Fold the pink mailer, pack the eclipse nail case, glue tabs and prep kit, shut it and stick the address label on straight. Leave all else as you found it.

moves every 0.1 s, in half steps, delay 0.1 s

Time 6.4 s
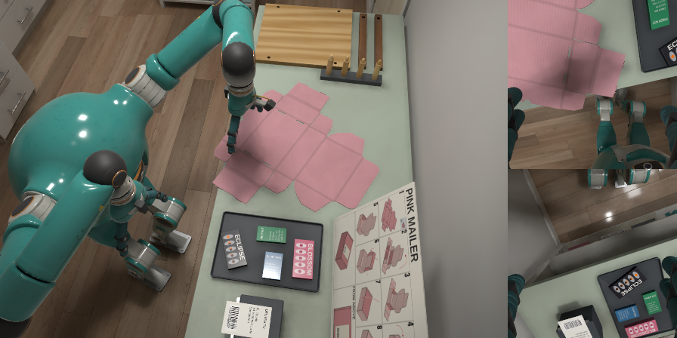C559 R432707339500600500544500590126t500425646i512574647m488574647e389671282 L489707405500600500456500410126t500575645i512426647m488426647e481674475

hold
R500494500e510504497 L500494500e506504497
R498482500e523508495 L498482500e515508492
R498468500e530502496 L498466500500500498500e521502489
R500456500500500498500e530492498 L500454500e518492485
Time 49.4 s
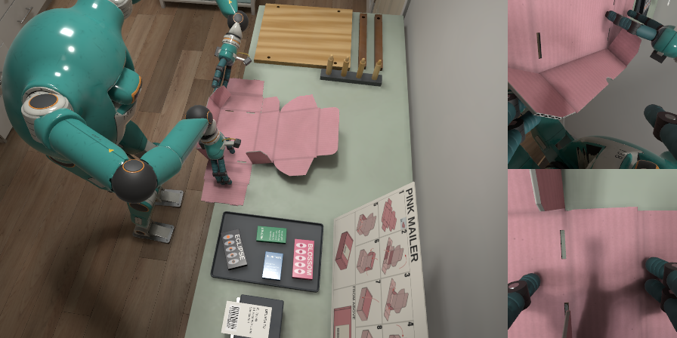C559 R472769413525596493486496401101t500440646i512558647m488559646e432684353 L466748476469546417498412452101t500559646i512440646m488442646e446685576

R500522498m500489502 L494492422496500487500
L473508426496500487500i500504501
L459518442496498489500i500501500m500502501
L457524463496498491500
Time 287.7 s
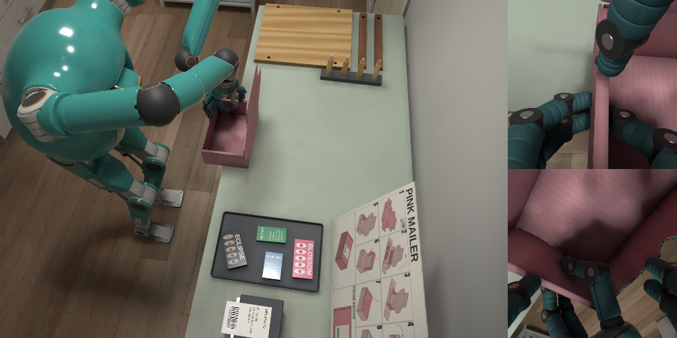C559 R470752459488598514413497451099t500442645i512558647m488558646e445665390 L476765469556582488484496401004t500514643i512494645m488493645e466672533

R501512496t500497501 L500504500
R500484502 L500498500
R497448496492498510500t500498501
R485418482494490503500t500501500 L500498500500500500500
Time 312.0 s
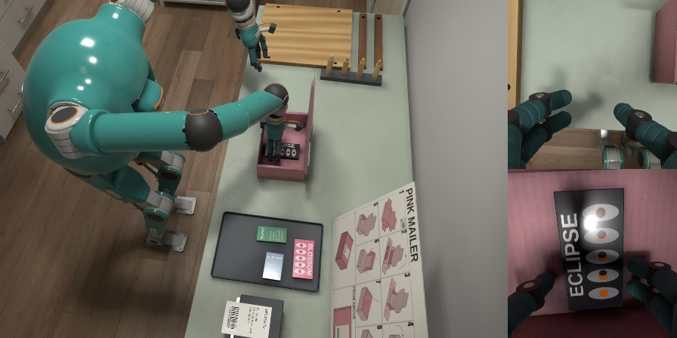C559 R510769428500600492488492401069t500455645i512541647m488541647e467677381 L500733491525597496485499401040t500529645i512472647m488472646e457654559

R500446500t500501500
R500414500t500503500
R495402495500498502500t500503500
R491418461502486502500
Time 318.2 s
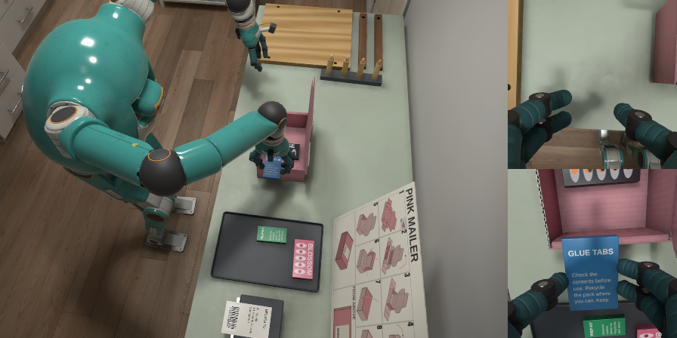C559 R508745403500600500599500487044t500469645i512530646m488530646e457668356 L501733491525597496485500401040t500529645i512472647m488472646e457653559

R536506607500498500500
R529504588
R521504565e521508563
R512502534
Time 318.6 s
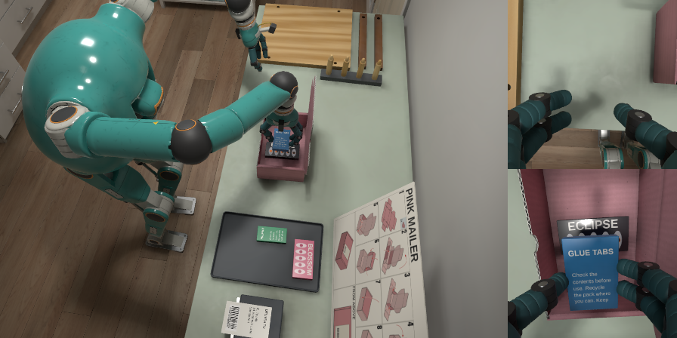C559 R515746424499600500599501488044t500469645i512530646m488530646e464671374 L501733491525597496485500401040t500529645i512472647m488472646e457653559

R504500511
hold
hold
R500526498
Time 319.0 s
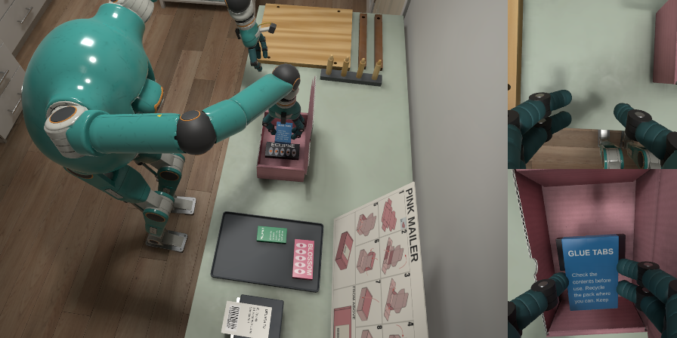C559 R516746427500600500599500488044t500469645i512530646m488530646e465671375 L501733491525597496485499401040t500529645i512472647m488472646e457653559

R502554500
R502572500
R502572500
R500562500
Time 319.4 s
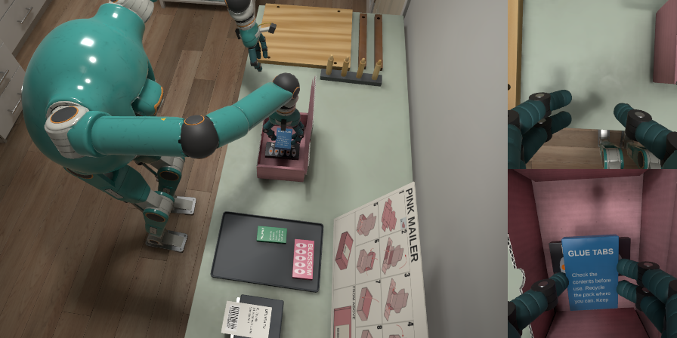C559 R516758427500600500599500488044t500469645i512530646m488530646e466679376 L501733491525597496485499401040t500529645i512472647m488472646e457653559

R500542500
R498522500
hold
hold
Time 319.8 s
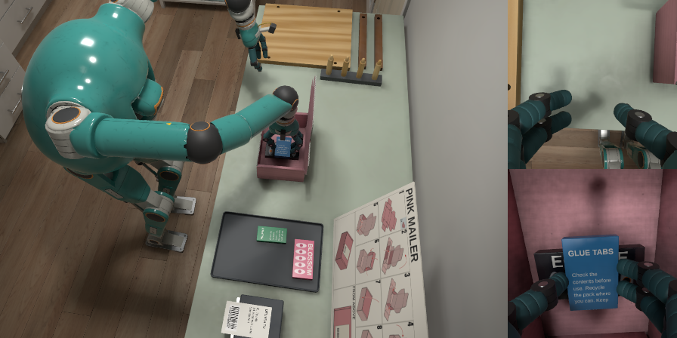C559 R516766427500600500599500488044t500469645i512530646m488530646e467683376 L501733491525597496485499401040t500529645i512472647m488472646e457653559

hold
Rt500508499i500493499m500493499
Rt500501500i500499500m500499500
Rt500499500i500502500m500502500
Rt500498500i500503500m500503500
Rt500497500i500504500m500504500
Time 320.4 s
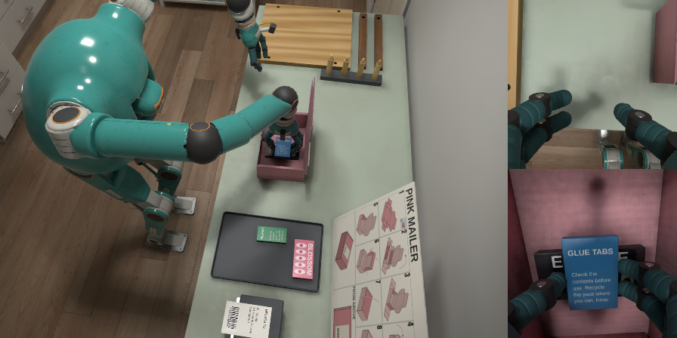C559 R516766427500600500599500488050t500466645i512533647m488533646e467683376 L501733491525597496485499401040t500529645i512472647m488472646e457653559

Rt500496500i500504500m500504500
hold
hold
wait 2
R500474500
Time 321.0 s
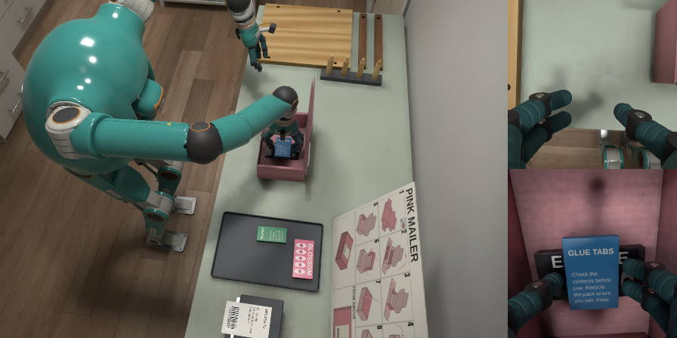C559 R516766427500600500599500488056t500463645i512536647m488536646e467683376 L501733491525597496485499401040t500529645i512472647m488472646e457653559

R500446500
R500418498e491448493
R498408498
R498438498
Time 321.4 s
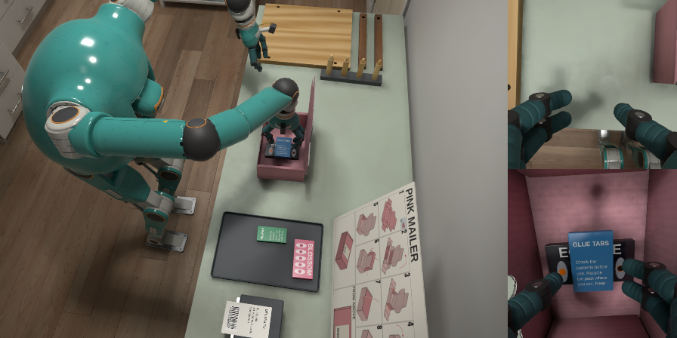C559 R516752427500600500599500488056t500463645i512536647m488536646e465673375 L501733491525597496485499401040t500529645i512472647m488472646e457653559

R498480500
hold
hold
R486492454t500496500i500504500m500504500
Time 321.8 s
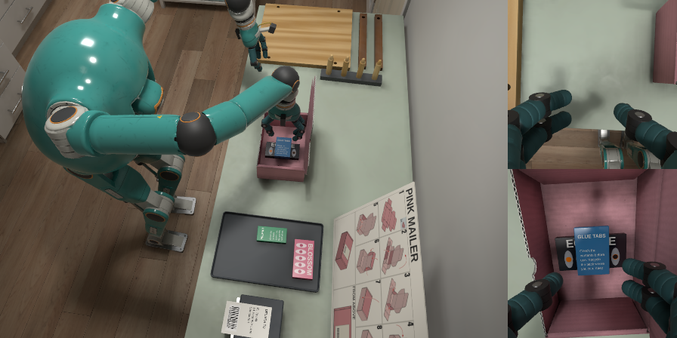C559 R516747427500600500599500488056t500463645i512536647m488536646e465672375 L501733491525597496485499401040t500529645i512472647m488472646e457653559

R470486408t500487500i500512500m500513500
R465488388t500480500i500520500m500520500
R463494389t500482500i500518500m500518500e452484409
R465496388e445482414
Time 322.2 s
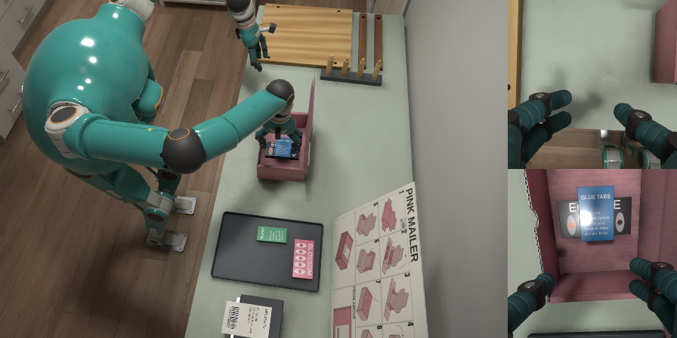C559 R510745408500600500599500488086t500448646i512551647m488551647e456668354 L500733491525597495485499401040t500529645i512472647m488472646e457653559

R465494390
R469496388
R475492387500502500500
R487490389
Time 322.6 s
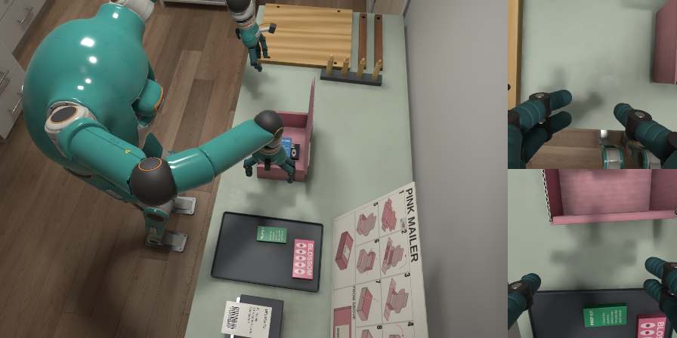C559 R502744380500600501599500487100t500441646i512558647m488558647e443667337 L501733491525597495485499401040t500529645i512472647m488472646e457653559

R500488394e459498462
R508490414
R512490437498500500500
R507498466
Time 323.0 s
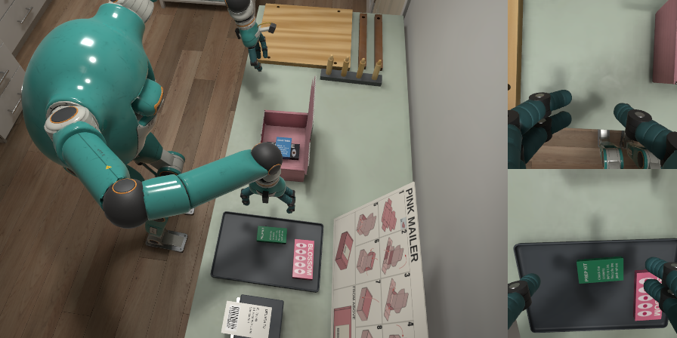C559 R503741362500600501599500487100t500441646i512558647m488558647e436667331 L500733491525597495485499401040t500529645i512472647m488472646e457653559

R502498489
hold
hold
R502506500500514500500t500505500i500496500m500496500
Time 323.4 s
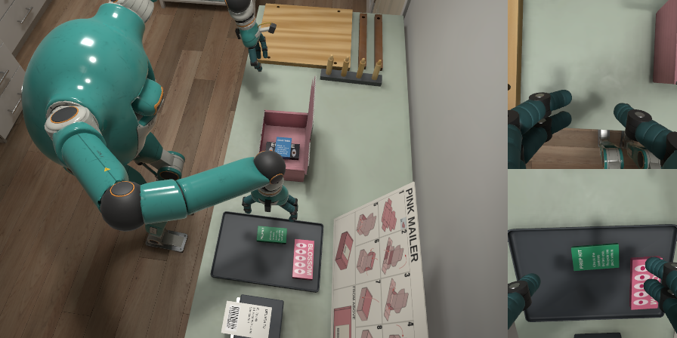C559 R504741359500600500599500486100t500441646i512558647m488558647e436667331 L500733491525597496485499401040t500529645i512472647m488472646e457653559

R502512498500528500500t500513500i500489500m500488500
R501518494500540500500i500489500m500488500
R501522494500550500500i500489500m500488500
R501524492502558500500t500504500i500488500m500488500
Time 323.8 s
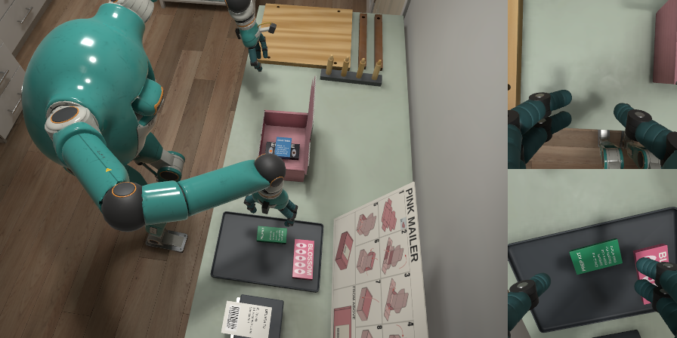C559 R504745358500600500591500459077t500453646i512547647m488546647e436669331 L501733491525597496485499401040t500529645i512472647m488472646e457653559

R501524492502562500500t500503500i500490500m500495500e504502501
R501524492502562502500t500505500i500495500m500495500e503496504
R501524494502560500500t500507500i500497500m500496500e505500503
R501526492500562500500t500499500i500497500e504506501
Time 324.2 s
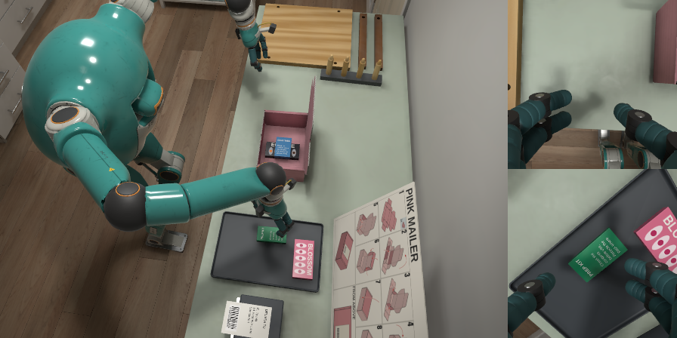C559 R504750357500600501562500422064t500458646i512538647m488539647e437669331 L501733491525597496485499401040t500529645i512472647m488472646e457653559

R501528492500562502500t500504499i500493499m500492499
R501526492500562500500t500501500i500499500m500499500
R501526492500560500500t500509499i500496499m500496499
R501530492502560500500t500503500i500502500m500503500
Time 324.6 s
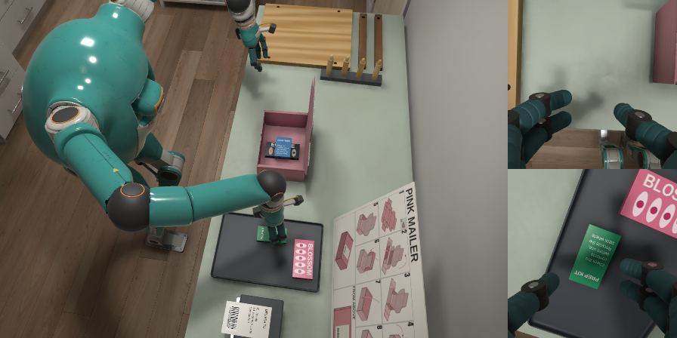C559 R504756355500600500520500402056t500461645i512534646m488534646e438671331 L501733491525597496485499401040t500529645i512472647m488472646e457653559

R501536494502556500500i500502500
R499540496500538500500
R502540498500518500500
R500540500500506500500
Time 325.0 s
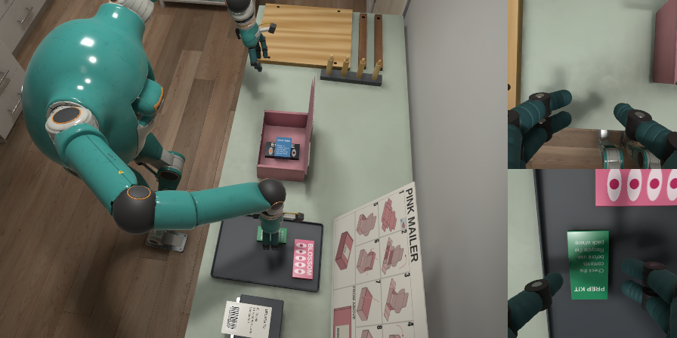C559 R504765354500600500490500400056t500463645i512536646m488536646e440675332 L501733491525597496485499401040t500529645i512472647m488472646e457653559

R500536500e509512505
R500522500e507504505
hold
R500502500
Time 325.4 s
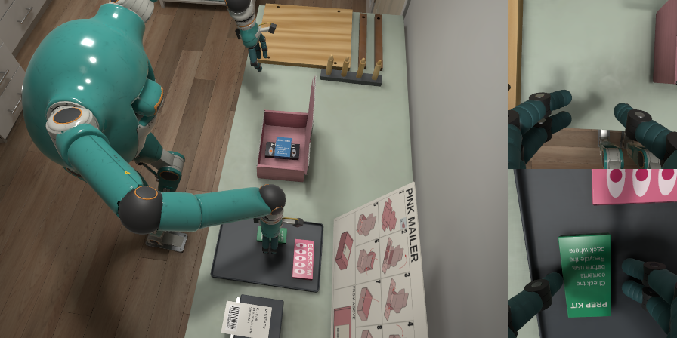C559 R504769354500600500490500401056t500463645i512536646m488537646e441676333 L500733491525597496485499401040t500529645i512472647m488472646e457653559

Rm500500501
Rt500504500i500496500m500496500
Rt500512500i500488500m500488500
Rm500488500
Rt500506500i500494500m500488500
Rt500502499i500498499m500501500
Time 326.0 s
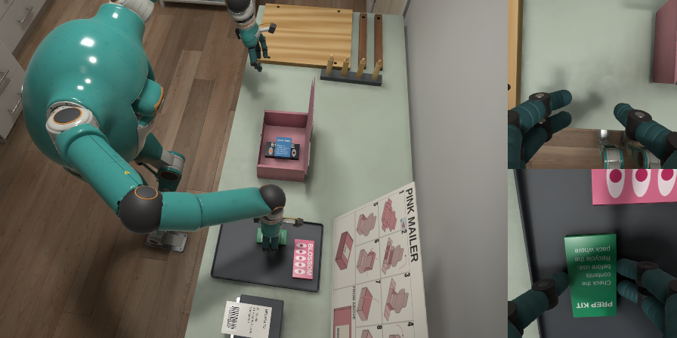C559 R504769354500600500490500401042t500470646i512529647m488529646e441676333 L500733491525597496485499401040t500529645i512472647m488472646e457653559

Rt500509497i500494498m500497499
Rt500515495i500490497m500493498
Rt500515495i500488497m500491498
Rt500515496i500487497m500489498
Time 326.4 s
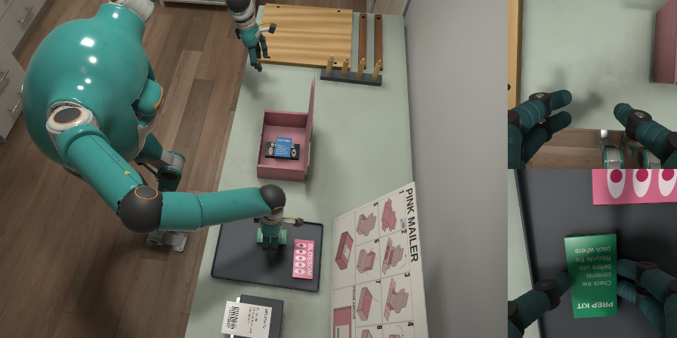C559 R504769354500600500490500401040t500472644i512529646m488529646e441676333 L500733491525597496485499401040t500529645i512472647m488472646e457653559

hold
hold
R500474502
R499446506
R493426530
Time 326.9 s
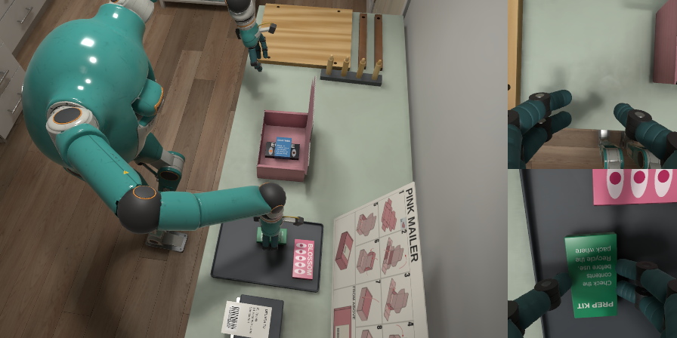C559 R504764354500600500490500401040t500472645i512529646m488529646e440673332 L501733491525597496485499401040t500529645i512472647m488472646e457653559

R487424557500502500500
R489430581
R490444597e517462528
R498460608502500500500e531470541
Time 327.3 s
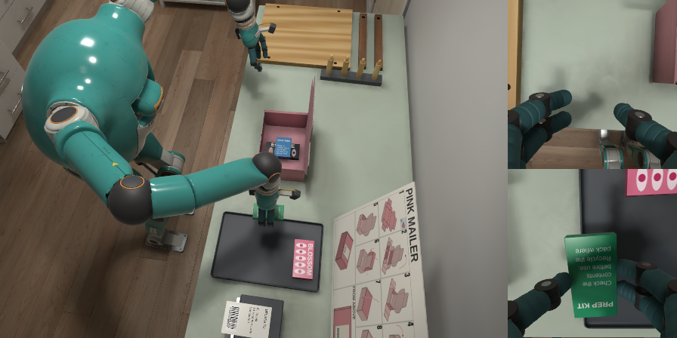C559 R502749371501600499489499401039t500472645i512529646m488529646e440665335 L500733491525597496485499401040t500529645i512472647m488472646e457653559

R509472612502502500500e543480552
R517488613500502500500e553492562
R525494613500500498500e552494570
R529500613501500496500e551502575
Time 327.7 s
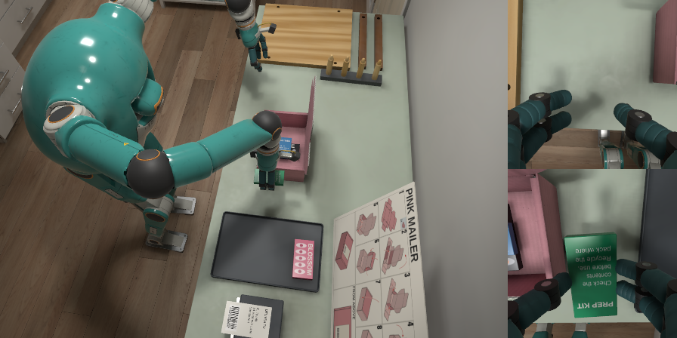C559 R505745395502600499488499401039t500472645i512529646m488529646e451662349 L501733491525597496485500401040t500529645i512472647m488472646e457653559

R531502612e548502581
R530506608e545510584
R527506601499500496500e538512581
R522502583
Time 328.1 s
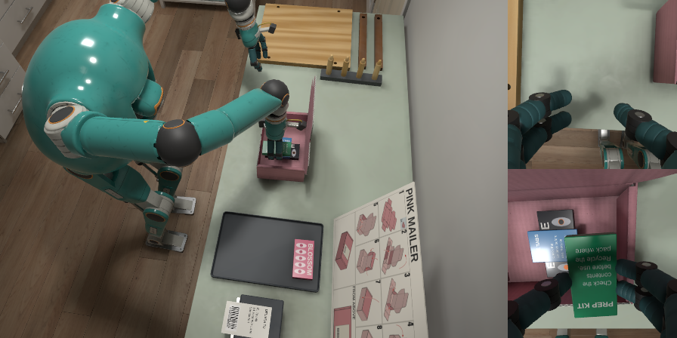C559 R512746419504600499488500401039t500472645i512529646m488529646e460664368 L501733491526597496485499401040t500529645i512472647m488472646e457653559

R517504562
R510502533
R502502510502500498500
hold
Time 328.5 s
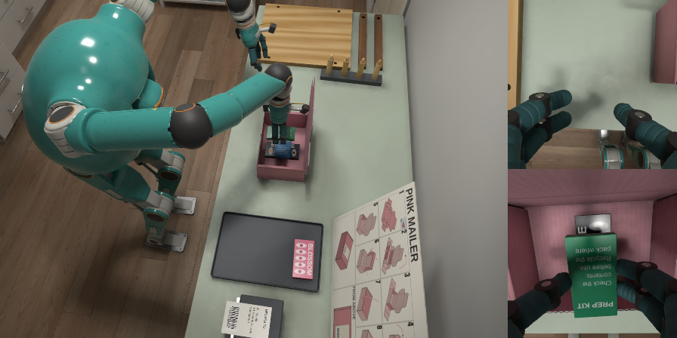C559 R514746428505600499488500401039t500472645i512529646m488529646e463665375 L501733491525597496485499401040t500529645i512472647m488472646e457654559

hold
R500526498
R500552498
R500562500
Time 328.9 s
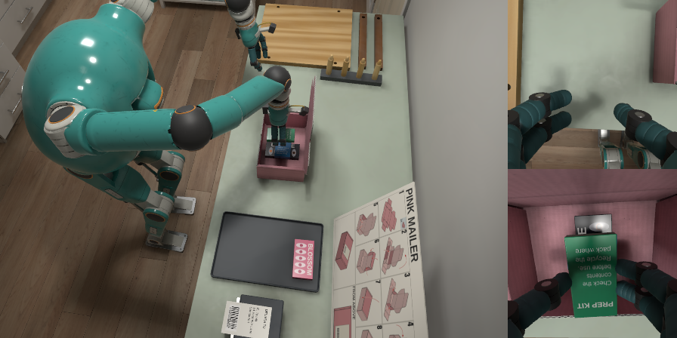C559 R514752428505600500488500401039t500472645i512529646m488529646e464668375 L500733491525597496485499401040t500529645i512472647m488472646e457654559

R502558500500502500500
R500548500
R500534500
R500518500
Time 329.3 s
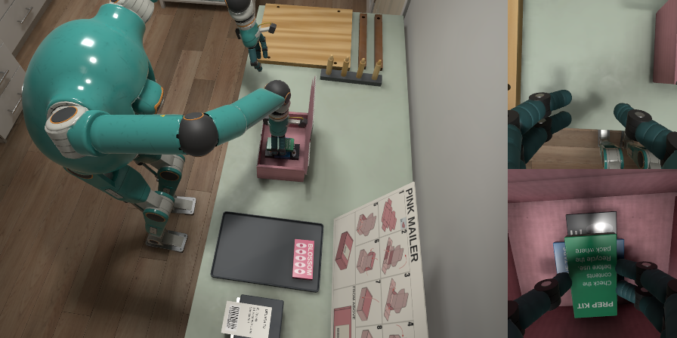C559 R514763428505600500487500401039t500472645i512529646m488529646e466674376 L501733491525597496485499401040t500529645i512472647m488472646e457654559

hold
R500500500
hold
Rt500510498i500490498m500492498
Rt500503499i500497499m500497499
Rt500499500i500501500m500501500
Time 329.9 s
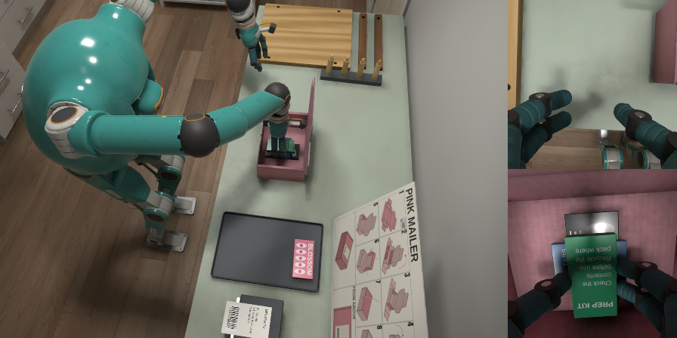C559 R514763428505600499487500401040t500472645i512529646m488529646e466675376 L501733491525597496485499401040t500529645i512472647m488472646e457654559

Rt500498500i500502500m500502500
Rt500498500i500503500m500504500
Rt500497500i500504500m500505500
Rt500497500i500504500
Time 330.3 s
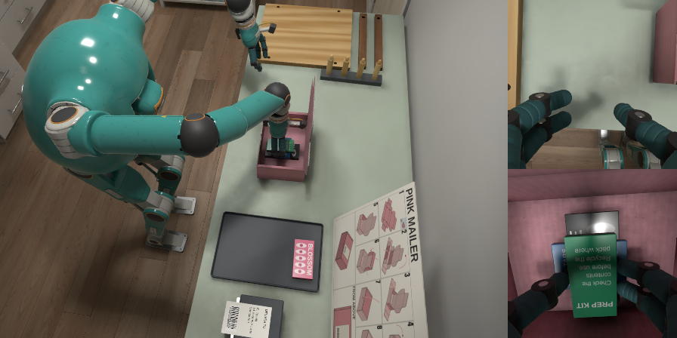C559 R514763428505600500487500401046t500469645i512532646m488532646e466675376 L501733491525597496485499401040t500529645i512472647m488472646e457654559

Ri500502500m500504500
Ri500501500
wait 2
Rt500499500m500500501
Rt500498500m500499500
Ri500501500
Rm500499500
hold
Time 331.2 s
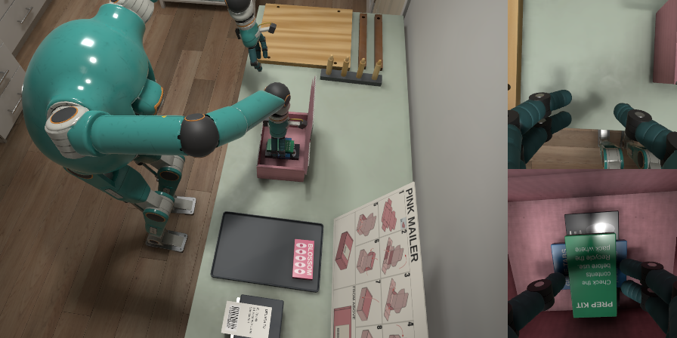C559 R514763428505600500487500401053t500465645i512534646m488535646e466675376 L501733491525597496485499401040t500529645i512472647m488472646e457654559

R500498500t500494500i500506500m500505500 L504500499496498503500
R500492500t500485500i500515500m500514500 L515496495486494511500
R498486500t500478500i500522500m500522500 L529490491473488519500
R498482500t500475500i500524500m500524500 L543486489462480527500
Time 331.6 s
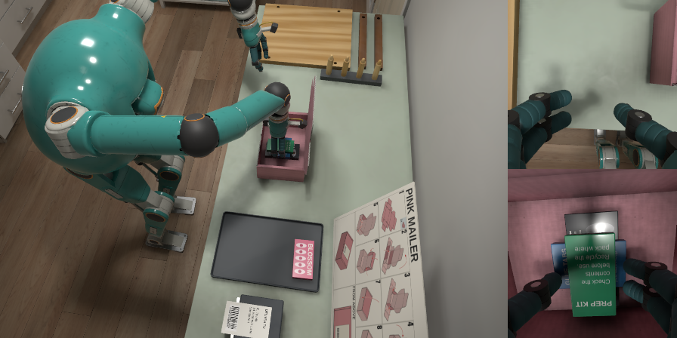C559 R514762428505600500487500401071t500455645i512543647m488543647e465674375 L503732490520597489488491401040t500529645i512472647m488472646e456655561

R498478500t500473500i500522501m500522501 L552484485453476532500
R498476502 L558482482449476535500
R498472502t500491500i500511500m500511500 L560482482447474535500
R498470500500500498500t500497500i500506499m500506499e494474503 L560482482445474536500
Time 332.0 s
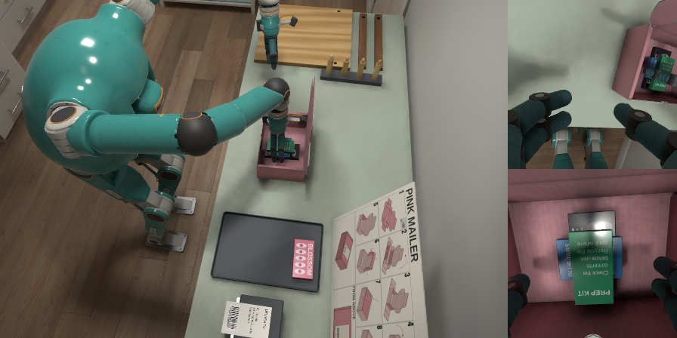C559 R513757428505600500487500401126t500426646i512569647m488569647e465671375 L514728486502590457512457411040t500529645i512472647m488472646e460662561

R498470498497500494500e492470501 L558484482445474534500
R494472501496500489500 L558484482445472534500
R490480502495500483500 L556486480445472536500
R492486501497500480500 L555482479445474536500
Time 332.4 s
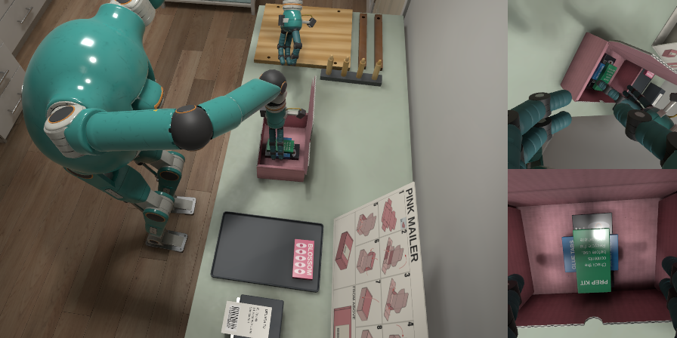C559 R512751428512599498487499401126t500424646i512574647m488574647e462663374 L527724481493564423543432440040t500529645i512472647m488472646e466673559

R494494499495500483500t500501500 L555484479445474536500
R496498499495500483500 L553486479447474535500e527556479
R496498501495502485500 L547488480451476533500
R494498501498502488500 L538488483460480527500
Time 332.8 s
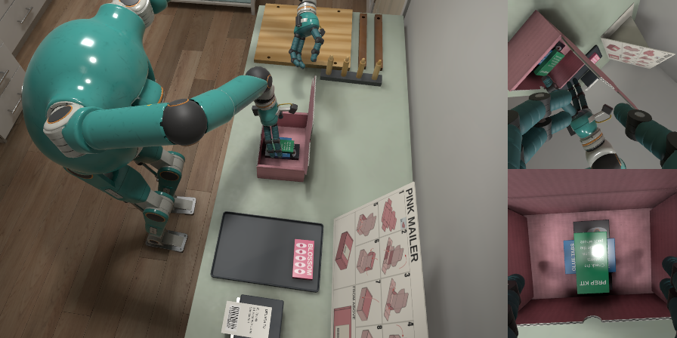C559 R512749428526596494487498401126t500425646i512574647m488574646e460659374 L539720476498527404570431479040t500529645i512472647m488472646e472685555

R494498503498500488500 L526492487473486519500
R496498501496500490500 L513496494485494509500
R498506500497500492500 L504500497
R502528500
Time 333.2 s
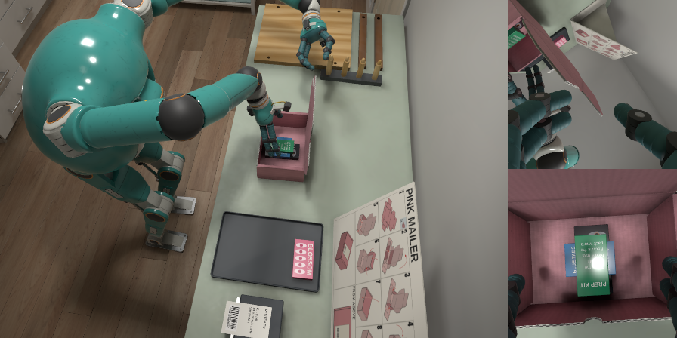C559 R511749428534594492486497401126t500425646i512574647m488574646e460657375 L544718474504510401578438497040t500529645i512472647m488472646e473690553

R504550499
R506566499
R506570499e517538515
R506560499
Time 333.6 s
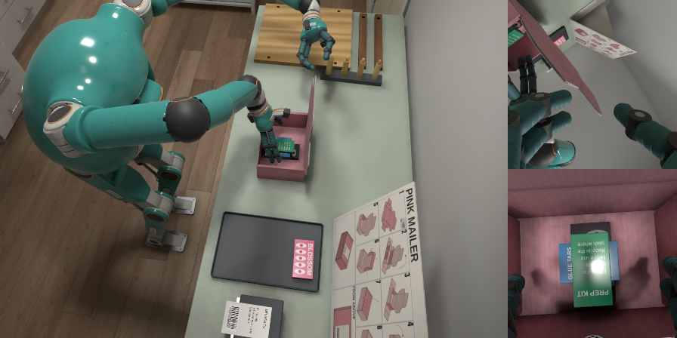C559 R512761428535593492486496401126t500425646i512574647m488574646e463664378 L544718474504510401578438497040t500529645i512472647m488472646e473690553

R502544500
R500536498
R500530500
R500516500
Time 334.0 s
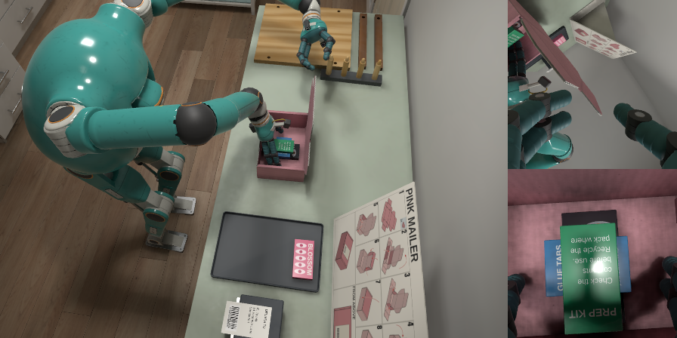C559 R513770428535593492486496401126t500425646i512574647m488576646e465669380 L544718474504510401578438497040t500529645i512472647m488472646e473690553

R498514498m500498501
hold
Rm500497502 L502500500
L501498492
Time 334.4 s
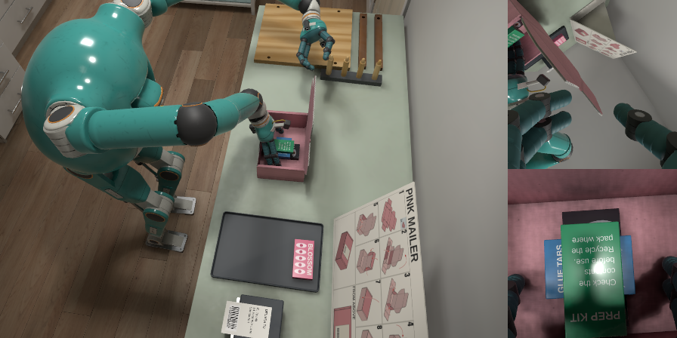C559 R513770428536593492486497401126t500425646i512574647m488576645e465669380 L544718474504510401578438497040t500529645i512472647m488472646e473690553

Rm500496502 L496496466
Rt500499500 L491496433500500498500
Rm500495502 L486496403
L484494395501500494500e517494471
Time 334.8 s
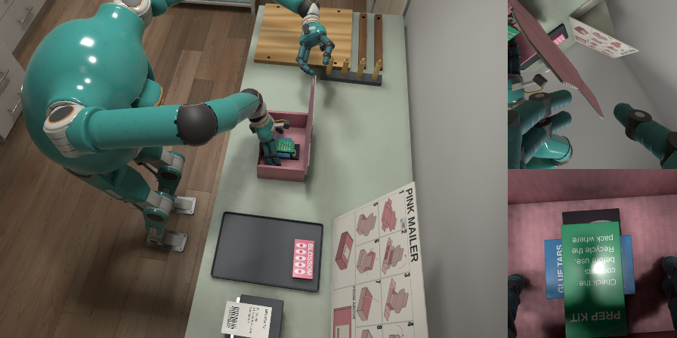C559 R512770428535593491486496401126t500425646i512574647m488576646e465669380 L542717464504509401578437497040t500529645i512472647m488472646e475691550

Rt500500499m500495502 L485490413501502480500e516494473
L488490443500504465500
Rm500494502 L491494473501504455500
L490496491502504451500
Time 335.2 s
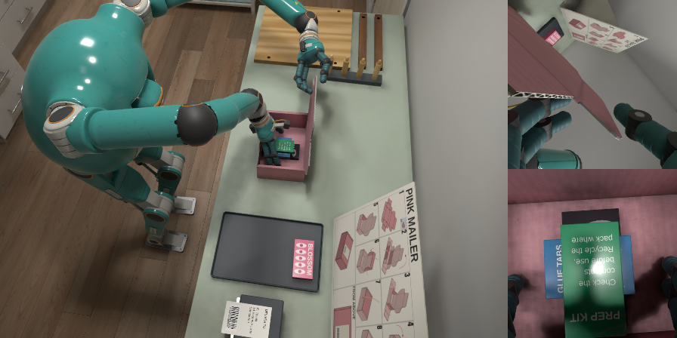C559 R513770428535593491486496401126t500424645i512574647m488576646e465669380 L539715447504509400561421495040t500529645i512472647m488472646e477691547

L490502500502504449500
Rt500501501m500493502 L488506500502506449500
L490514500502504449500
L490520500502504449500e493516509
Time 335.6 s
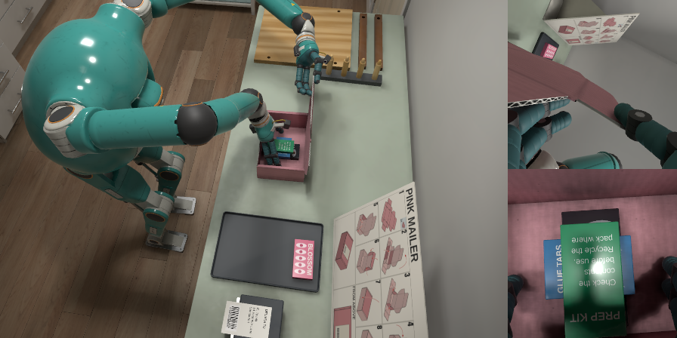C559 R513770428535593491486496401126t500424645i512574647m488575646e465670380 L536716447504509400531405492041t500530645i512472647m488472646e476694549

Rm500493503 L490528500502506449500t500498500
Rt500502501m500492503 L490538500502504453500
L488550500504502461500t500495500i500495501
L490556500504502473500t500497499
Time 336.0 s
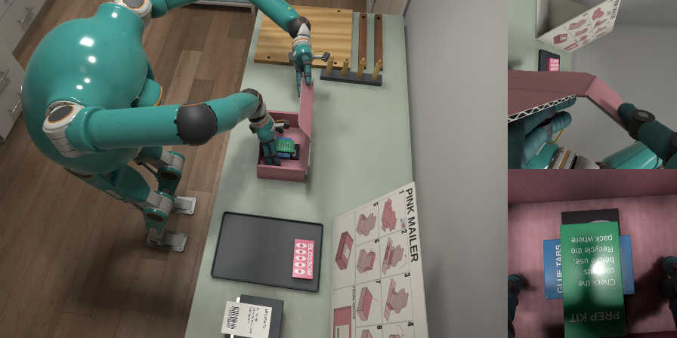C559 R512770428536593491486496401126t500424645i512574647m488575646e465669380 L533720447504508400495401491043t500535646i512477646m488472646e474699551

Rt500502501m500491504 L494558501502502486500t500493498i500500501m500503499
L498550500t500487497i500506499m500506499
L500532500502500500500t500477495i500513497m500512497
Rt500502501m500490504 Lt500469491i500518494m500517495
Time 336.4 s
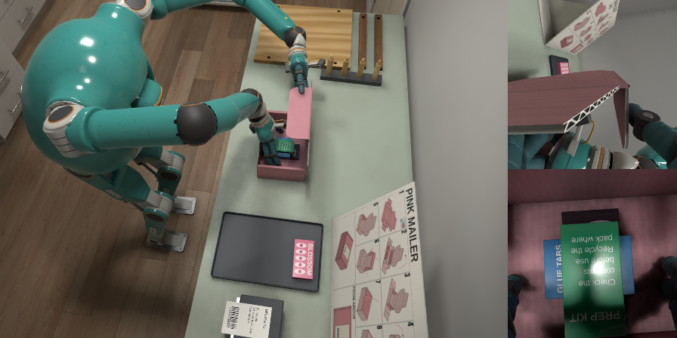C559 R512770428536593491486496401126t500424645i512574647m488575646e465669380 L531729447504508400484402491042t500536646i512478646m488476646e473705551

Rt500503501 Lt500496500i500492501m500494501
Lt500502501
Lt500508502
Lt500503501
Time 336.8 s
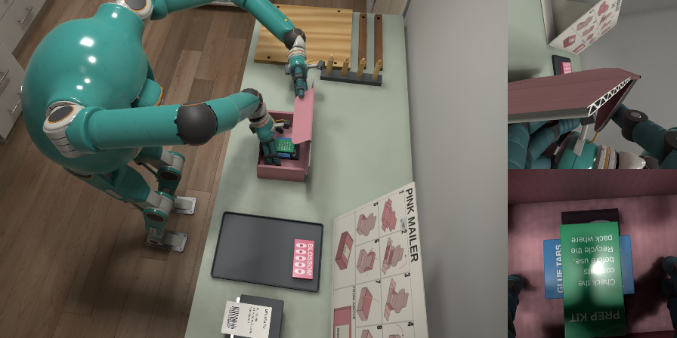C559 R512770428535593491486496401126t500424645i512574647m488575646e465669380 L531730447504509400484402491037t500529645i512476646m488475646e473705551

Rm500489503 Lt500501501
hold
Rm500489504 Lt500497500
Rt500504502m500488504
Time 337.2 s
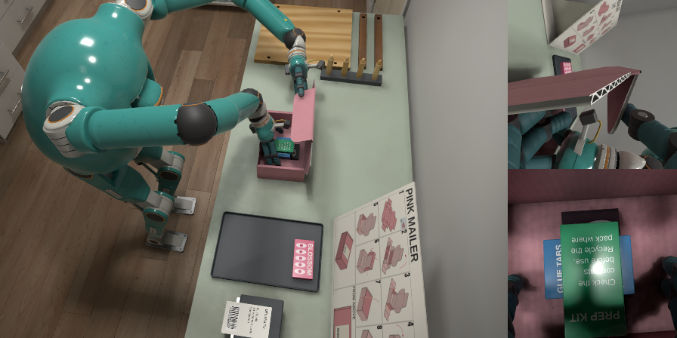C559 R512770428535593491486496401126t500424645i512574647m488575646e465669380 L531730447504509400484402491044t500534647i512472646m488472646e473705551

L504494499t500498499i500497500m500497500
L505470503501500508500t500497499
L507448517500498514500
Rm500488504 L511444555501498516500e485452531
